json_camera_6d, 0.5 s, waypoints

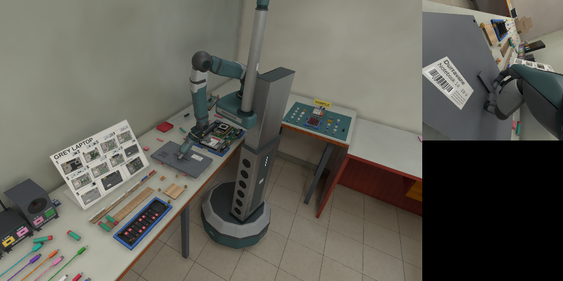R -177 98 1398, -39 61 69, -53 47 -71, 3, tips 18 35 105, 20 61 106, 6 43 66. Base. Camera 1737, 5 -81 -58
{"arm": {"position": [-0.177, 0.098, 1.398], "rotation": [0.756, 0.640, -0.141, -0.528, 0.468, -0.709], "gripper": 0.003, "thumb": [0.018, 0.035, 0.105], "index": [0.020, 0.061, 0.106], "middle": [0.006, 0.043, 0.066]}, "base": [0.000, 0.000, 0.000]}

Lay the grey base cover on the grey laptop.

{"arm": {"position": [-0.175, 0.070, 1.378], "rotation": [0.759, 0.636, -0.139, -0.526, 0.473, -0.706], "gripper": 0.000, "thumb": [0.019, 0.047, 0.100], "index": [0.020, 0.049, 0.101], "middle": [0.006, 0.045, 0.062]}, "base": [0.000, 0.000, 0.000]}
